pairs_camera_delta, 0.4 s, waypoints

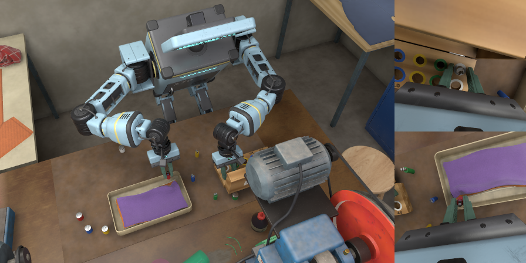R -113 163 1329, 11 79 61, -93 29 -21, 15. L 128 174 1393, 12 79 60, -93 30 -22, 32. Base. Camera 1239, -1 -62 -78

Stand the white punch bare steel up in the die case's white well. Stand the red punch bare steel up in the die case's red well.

R: position x=+0 y=+1 z=-1 rotation rx=-0.2 ry=-0.5 rz=-0.5 grip=-14 | L: position x=+0 y=-7 z=-7 rotation rx=+0.2 ry=+0.5 rz=+0.6
